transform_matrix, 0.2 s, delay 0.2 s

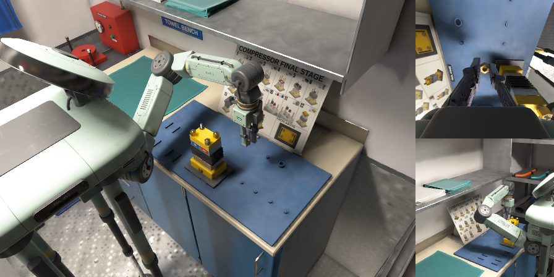R 539 -232 158, 1 0 -100, -100 -3 -1, 18. Base. Camera -50 -705 912, 47 54 -70, 69 -72 -9
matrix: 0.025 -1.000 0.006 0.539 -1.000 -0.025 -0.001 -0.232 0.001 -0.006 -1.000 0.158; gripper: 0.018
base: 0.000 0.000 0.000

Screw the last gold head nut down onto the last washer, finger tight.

matrix: 0.573 -0.820 0.000 0.526 -0.820 -0.573 0.003 -0.192 -0.002 -0.002 -1.000 0.192; gripper: 0.009
